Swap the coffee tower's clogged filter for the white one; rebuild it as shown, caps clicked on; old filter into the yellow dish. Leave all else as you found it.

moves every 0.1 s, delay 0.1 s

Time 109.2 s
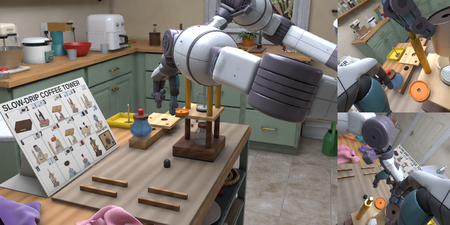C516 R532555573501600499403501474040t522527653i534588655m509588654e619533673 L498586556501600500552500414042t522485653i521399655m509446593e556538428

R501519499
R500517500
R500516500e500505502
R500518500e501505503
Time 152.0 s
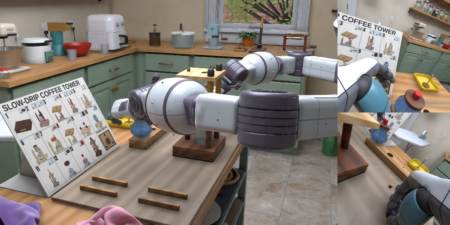C516 R540627631500600500400500503014t521538653i534572655m509573654e657575704 L470603571523565572596498471094t521500653i533385654m509385654e550555431

hold
R500491500
R500481499e501488501
R499470497e497482499
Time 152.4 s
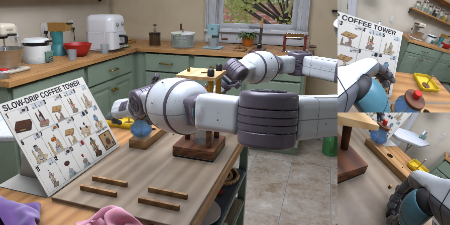C516 R539624631500600500400500503014t521538653i534572655m509573654e657574704 L470603571523565572596498471094t521500653i533385654m509385654e550555431

R498464494e493482497
R495455489t501508498m500497499e487479494
R493449485e485474493
R492446482i499495498e481471490
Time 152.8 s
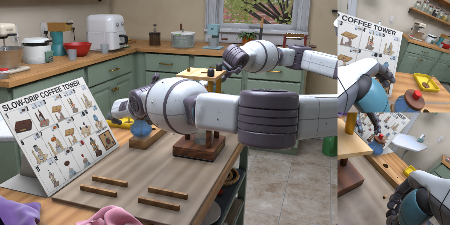C516 R538605627500600500400500503014t521538653i534572655m509573654e652563702 L470603571523565572596498471094t521500653i533385654m509385654e550555431

R492446481e481471489
R492446481e480471487
R492447482e480473486
R492446482e481471485 Le500498501
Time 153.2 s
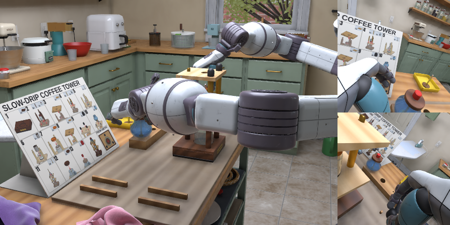C516 R535583620500600500400500503014t521538653i534572655m509573654e644552697 L470603571523565572596498471094t521500653i533385654m509385654e550555431

R492446481e481470483
R492446481e482470482 Le499504500
R491446480e483469481
R489451475e478470476
